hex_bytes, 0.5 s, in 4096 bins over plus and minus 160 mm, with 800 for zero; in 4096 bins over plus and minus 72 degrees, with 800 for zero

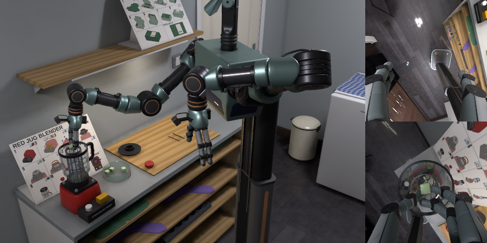R -479 851 1437, -16 98 -7, -35 1 94, 5, tips 0 -16 146, 12 17 146, -12 -6 136. L 36 652 1063, 0 100 0, -34 0 94, 126, tips 0 75 145, 12 -74 147, -12 -74 147. Base. Camera 1158, -1 46 89, 100 2 0

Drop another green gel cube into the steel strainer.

8087F0802800800800F748007BF80380085B80A800800800800800800800800800000800800800800800800800800800800800800
